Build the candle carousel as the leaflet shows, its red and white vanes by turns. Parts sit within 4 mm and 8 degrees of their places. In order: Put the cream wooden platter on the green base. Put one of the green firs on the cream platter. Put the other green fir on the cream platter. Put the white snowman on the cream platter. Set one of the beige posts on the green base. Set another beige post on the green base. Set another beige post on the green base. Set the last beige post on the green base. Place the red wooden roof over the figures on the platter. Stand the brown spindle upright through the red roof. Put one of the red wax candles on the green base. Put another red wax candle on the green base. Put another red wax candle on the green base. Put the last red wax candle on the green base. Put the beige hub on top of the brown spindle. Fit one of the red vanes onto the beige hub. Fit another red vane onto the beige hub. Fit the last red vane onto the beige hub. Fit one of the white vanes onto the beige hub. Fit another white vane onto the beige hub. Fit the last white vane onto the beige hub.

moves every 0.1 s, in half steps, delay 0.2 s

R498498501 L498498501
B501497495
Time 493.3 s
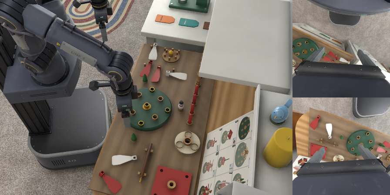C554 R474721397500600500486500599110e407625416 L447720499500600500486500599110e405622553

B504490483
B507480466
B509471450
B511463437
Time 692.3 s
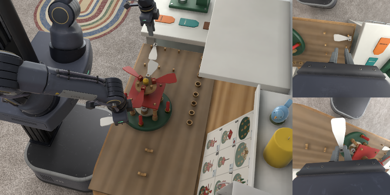C554 R470734407505598519481482597014e407632372 L497741518513599497525500597020e437626535

R537440600479490504500
R549454592480490505500
R548476568484494504500
R536498545
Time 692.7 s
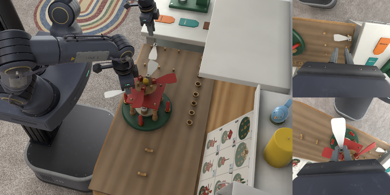C554 R477722427501600504475496597014e418631383 L497741518513599497525500597020e437626535

R521508519496498500500
R507506505
hold
hold
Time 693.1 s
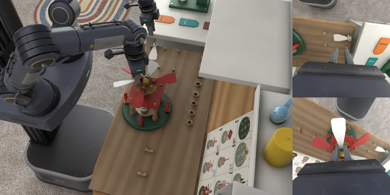C554 R482722433500600499474500597014e426633389 L497741518513599497525500597020e437626535

hold
hold
hold
R496500497
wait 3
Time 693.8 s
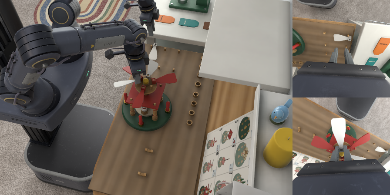C554 R482723433500600500474500597014e425633388 L497741518513599497525500597020e437626535

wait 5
R501504502499504498500
R502508504498508496500
R499510503
R498508501
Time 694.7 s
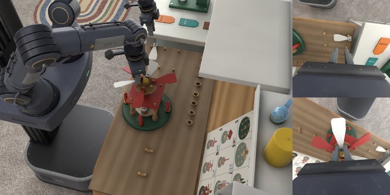C554 R483723433500600499476501597014e425633389 L497741518513599497525500597020e437626535

R497510499
R497512499
R497510499
hold
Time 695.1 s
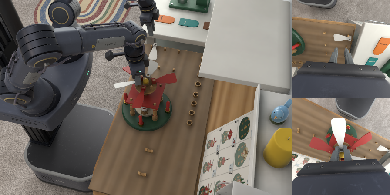C554 R483726433501600499477501597014e427634389 L497741518513599497525500597020e437626535

hold
hold
R499504498500498500500
R499510498
R496514497502496499500
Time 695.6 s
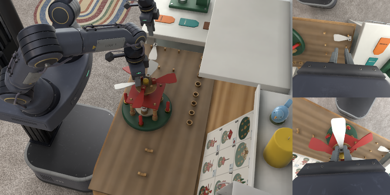C554 R483727433501600499477501597014e427634389 L497741518513599497525500597020e437626535

R496512497
hold
R499502498
hold
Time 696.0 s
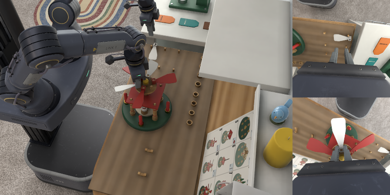C554 R483729433501600500475501597014e428635389 L497741518513599497525500597020e437626535

hold
hold
R497500499500500500510 L498498501500500500509
R497500499500500500506
hold
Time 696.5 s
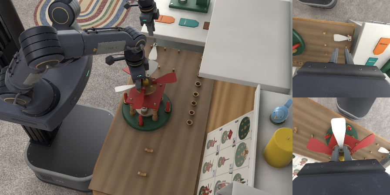C554 R483729433501600500475501597014e428635389 L497741518513599497525500597020e437626535

hold
hold
hold
R498492501 L501500502
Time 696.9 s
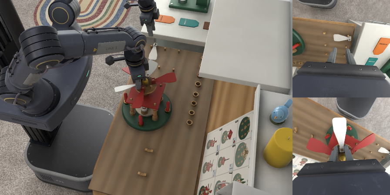C554 R483730433501600499475501597020e428635389 L497741519513599497525500597029e437626535

R498474501 L507506510506498504500
R496460488500502500500 L514520520511494508500
R493464454499510498500e464488473 L522546529514490511500
R488478419500518496500 L525568537517488512500
R484494392499524494500 L522576534516490510500
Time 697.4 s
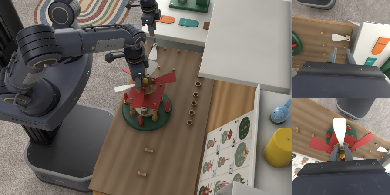C554 R482724431501600499476501597020e424633387 L500744521510600502522496597029e444629533

R481504378499526494500 L517570525513492507500
R479514374499526494500 L508552516506496504500
R479518369501526493500 L504534507
R479522369501526493500 L499514503
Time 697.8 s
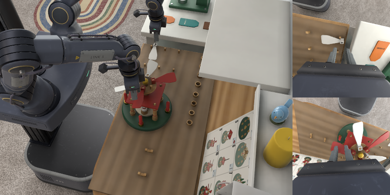C554 R479724409505600498493502600020e411630379 L504759527502599512516488598029e459637528

R482526375499524494500
R483532372499524494500
R483538381501524493500 L500498500
R484544396501522493500
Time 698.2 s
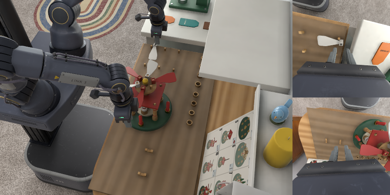C554 R476729383510599498511501599020e403630374 L504762528502599512516488598029e460639528

R488546419500518496500
R492544448 L498500501
R495532478499504498500
R496516493
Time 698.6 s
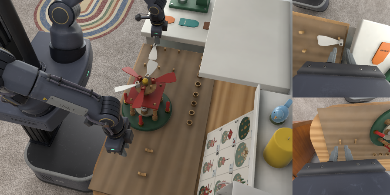C554 R473738363513599497525500597020e403633369 L504762528502599512516488598029e460639528

hold
hold
hold
hold
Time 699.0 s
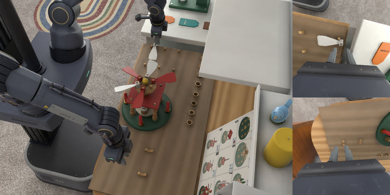C554 R473741361513599496525500597020e404633368 L504762528502599512516488598029e460639528

hold
R499498503
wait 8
L497506499
L495514498503498501500
L489528501
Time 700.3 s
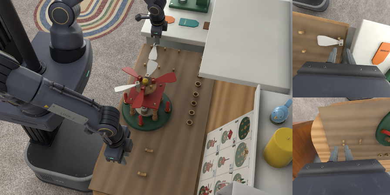C554 R473741362513599496525500597020e404633368 L504762528502599512516488598029e460639528

L485534505
L484532508
L487524506
L495512503
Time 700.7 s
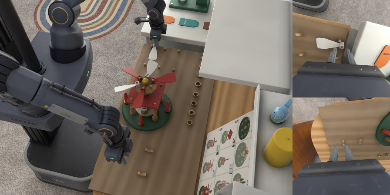C554 R473741362513599496525500597020e404633368 L502768529502599513515487598029e464642526

L496504502
hold
hold
L500498500500500500480
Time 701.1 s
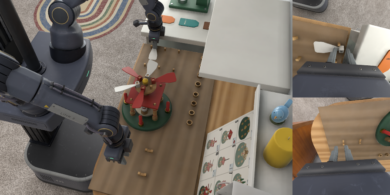C554 R473741362513599496525500597020e404633368 L501771529502599513515487598029e465643526

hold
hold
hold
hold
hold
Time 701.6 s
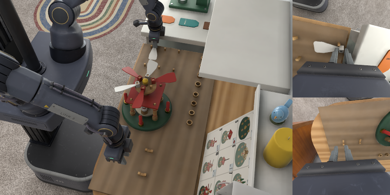C554 R473741362513599496525500597020e404633368 L501771529502599513515487598015e465643526

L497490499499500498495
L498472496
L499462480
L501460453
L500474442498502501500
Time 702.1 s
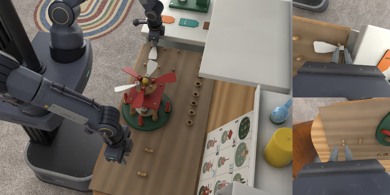C554 R473741362513599496525500597020e404633369 L501767529502599513515487598015e462640526

L499494453
L500512473
L499524489
L499528498
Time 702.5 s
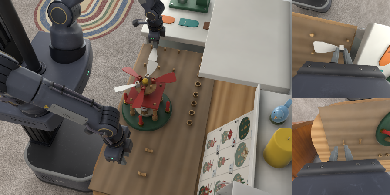C554 R473741362513599496525500597020e404633368 L501764519502599512516488598014e462639522

L498526501
L498520501
L498512501
L498506501
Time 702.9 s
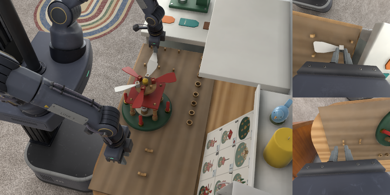C554 R473741362513599496525500597020e404633369 L502769518502599512516488598014e465642520

hold
hold
L500504500500500500512
hold
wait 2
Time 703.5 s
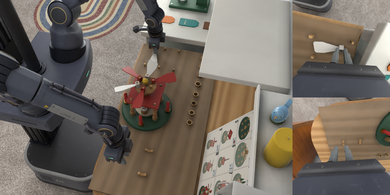C554 R473741362513599496525500597020e404633368 L502770518502599512516488598014e466642520

hold
R498498501
L502488499
L507472496
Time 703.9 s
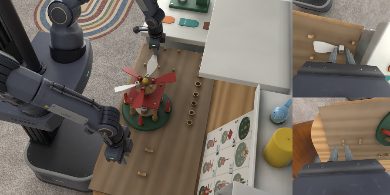C554 R473741362513599496525500597020e404633369 L502771518502599512516488598026e466643520

L513464494501514506500
L510464493501540515500
L505474497501564524500
L502482499499580530500
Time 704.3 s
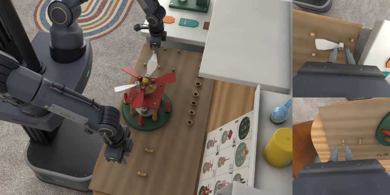C554 R473741362513599496525500597020e404633368 L504766517500599513523488597026e464641522

L499488498496588536500
L499492498492590538500
L497494499488590535500
L497496499484590535500
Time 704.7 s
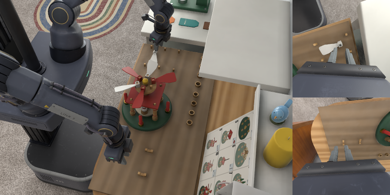C554 R473741362513599496525500597020e404633368 L504762516488598514567497574026e466643526

L496498500482584536500
L498502501480572532500
L498506501483556524500
L496508502488538517500
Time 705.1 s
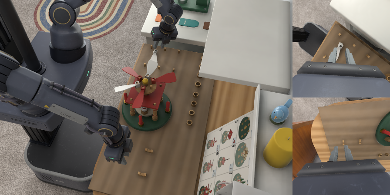C554 R473741362513599496525500597020e404633369 L504762516471594517595527515026e472652531

L496508500494522510500
hold
hold
hold
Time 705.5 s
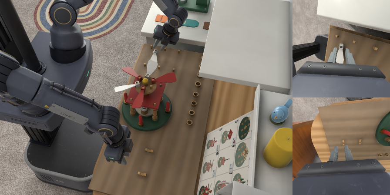C554 R473741362513599496525500597020e404633369 L504763516464592518592538490026e474655532

hold
hold
L499498498
hold
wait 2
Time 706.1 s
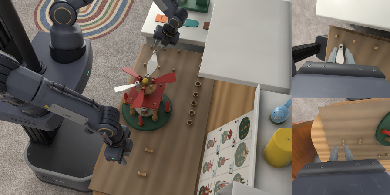C554 R473741362513599496525500597020e404633369 L504763516465592518592537490026e474655532

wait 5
L494506501500500500496
L488516504499502498500
L485528505e507514510
L484534508
L486532507
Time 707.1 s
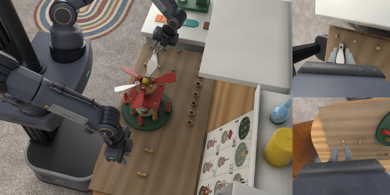C554 R473741362513599496525500597020e404633368 L502766516465592518592537489026e474656533

L489524505
L493512504
L496504502
hold
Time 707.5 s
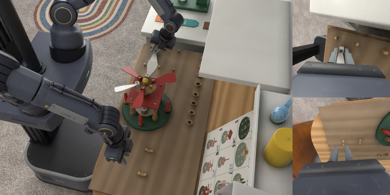C554 R473741362513599496525500597020e404633368 L500772517465592518592537489022e476659533

hold
L499498498500500500487
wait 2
L498498501
hold
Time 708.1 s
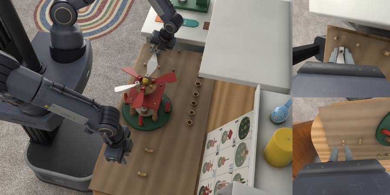C554 R473741362513599496525500597020e404633368 L500772517465592518592537489015e476659533

hold
L498488501500500500495
L498470501
L498442496
L498414492502498499500
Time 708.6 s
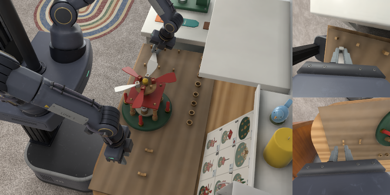C554 R473741362513599496525500597020e404633368 L500770517465592518592537489014e475658533

L499392485503494496500
L498380474502490495500
L496378457501484493500
L495386442502480490500
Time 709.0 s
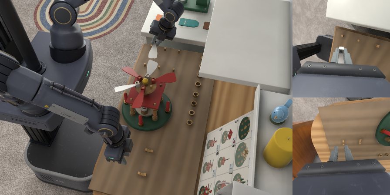C554 R473741362513599496525500597020e404633368 L500749514467593517594534493014e465645533

L496394426503476487500
L495406411504472485500
L493424398501470484500
L493438385500468482500
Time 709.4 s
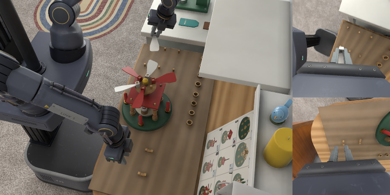C554 R473741362513599496525500597020e404633368 L499728500473595514596526509014e456636529

L493456383501466484500
L493468376500464482500
L493478371498462483500
L493490371496462484500
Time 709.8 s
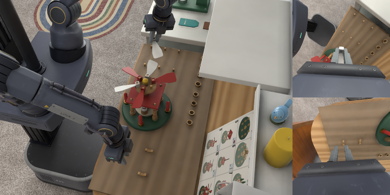C554 R473741362513599496525500597020e404633368 L498718476482598510594514532014e455632520

L493500367495462482500
L493510371495462482500
L493516380495464485500
L493520389493464486500
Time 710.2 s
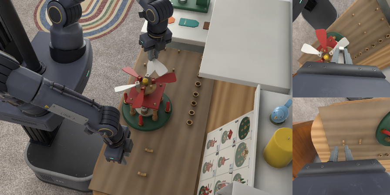C554 R473741361513599496525500597020e404633368 L497717449492600505583504555014e457633506

L496520417494474487500
L498518443496484493500
L498512470496492497500
L498506487
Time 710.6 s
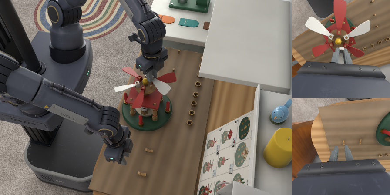C554 R473741361513599496525500597020e404633368 L496721431499600501572500570014e458636493

hold
hold
hold
hold
hold
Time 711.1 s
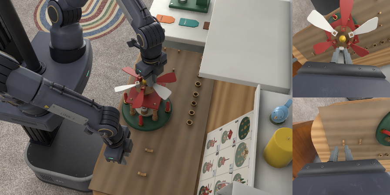C554 R473741361513599496525500597020e404633368 L496722429500600500571501571014e458637492

L498498505
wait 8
L498502501501502497500
L496508502500504496500
L496510502
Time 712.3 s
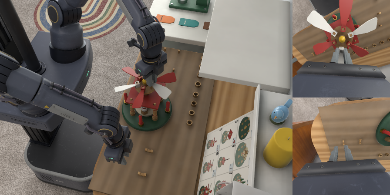C554 R473741361513599496525500597020e404633368 L496722429500600500571500571014e458637492

L497508504
L499510503499500498500
L499512503
L498508501
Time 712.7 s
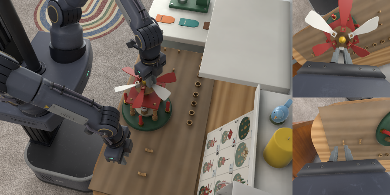C554 R473741361513599496525500597020e404633368 L496724429502600500572499570014e458637492

hold
hold
L499498503
L499500503
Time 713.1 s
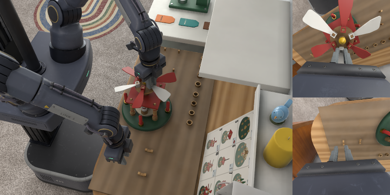C554 R473741361513599496525500597020e404633368 L496726429502600499572499570014e458637492

L499506503501498502500
L501512502e513512498
L501514502501498502500
L501512502501498502500
L498506501
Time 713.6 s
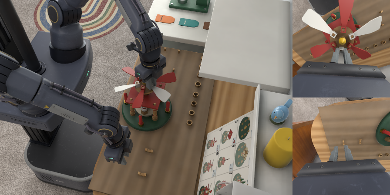C554 R473741361513599496525500597020e404633368 L496728429501600500571499570014e460638492

hold
hold
hold
L498498501500500500510
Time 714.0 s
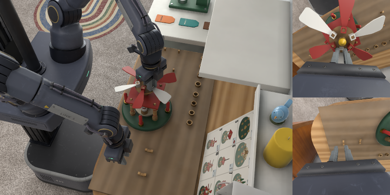C554 R473741361513599496525500597020e404633368 L496729429501600501571499571014e460639491

L498498501500500500506
hold
hold
hold
hold
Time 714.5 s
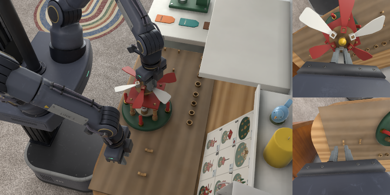C554 R473741361513599496525500597020e404633368 L496729429501600501571499571018e460639491

L499488503
L499470503
L496452515499496498500
L494438541497488495500
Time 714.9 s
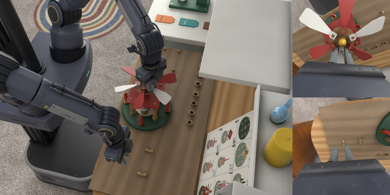C554 R473741361513599496525500597020e404633368 L496728429501600501571499571020e459638492

L490438574498478492500
L487448603495472489500
L483462618495468489500
L485468626495468489500
